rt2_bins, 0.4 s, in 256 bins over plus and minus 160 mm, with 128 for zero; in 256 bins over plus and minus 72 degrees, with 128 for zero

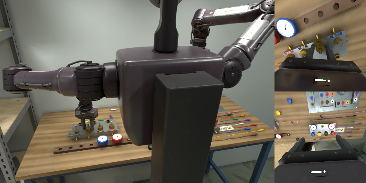R 405 -314 344, 0 0 -100, 0 -100 0, 110. L 407 281 55, 0 0 -100, 44 90 0, 39. Base. Camera -478 201 673, 89 -19 -42, -21 -98 1

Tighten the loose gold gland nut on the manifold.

0 128 128 128 128 128 128 0 128 128 128 128 128 131 205 128 128 128
